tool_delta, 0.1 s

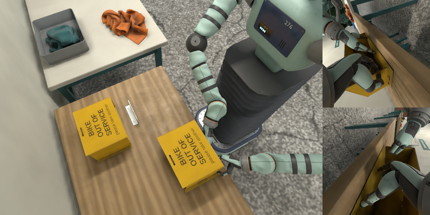R 121 914 269, -66 74 -17, 24 0 -97, 62, tips 12 -12 103, 13 90 103, 5 37 63. L 186 891 144, -69 49 -53, 60 -2 -80, 0, tips 16 -28 91, 17 -40 90, 5 -39 54. Base. Camera 924, -4 89 45, 100 5 0

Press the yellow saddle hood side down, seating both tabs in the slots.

R503499505500501501485t511509502i504494502m500500500 L501500501500500500500t503489494i500505496m500501499 B500500500
